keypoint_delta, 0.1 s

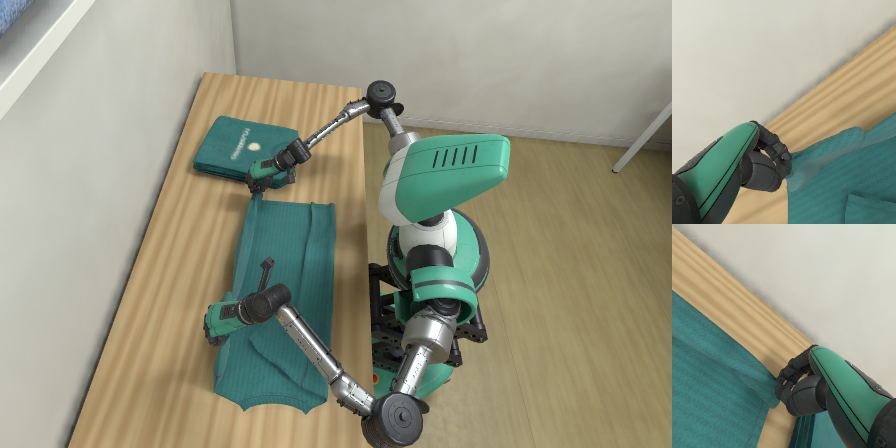R -145 1060 944, -13 99 0, -99 -13 -1, 0, tips 17 45 122, 21 59 126, 4 55 125, -13 51 122, -27 53 109. L -160 964 415, -6 100 0, 100 6 -1, 0, tips 16 -47 121, 20 -60 126, 4 -55 124, -12 -52 122, -28 -54 109. Base. Camera 1134, 9 79 61, 99 -11 0

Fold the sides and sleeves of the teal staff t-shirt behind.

R509501500500501501500501501t501519491i499482493m501495497r500500500l500500500 L522504500503501501503501499t502484492i500517494m500504497r500500500l500500500 B500500500
